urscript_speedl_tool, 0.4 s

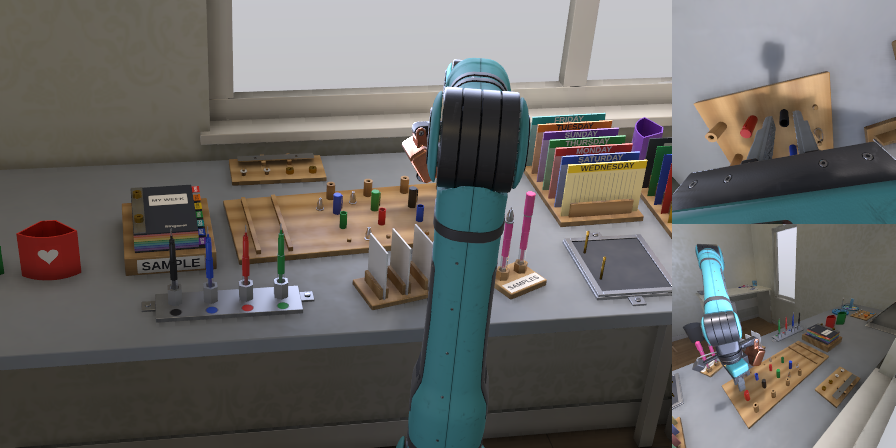R 251 1002 1724, -1 100 0, 22 0 -98, 26. Camera 1047, 2 52 85, 100 -3 0

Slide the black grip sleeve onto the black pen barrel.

speedl(in_tool([0.000, 0.000, 0.007, 0.00, 0.00, 0.00]), a=5)
rq_move(194)
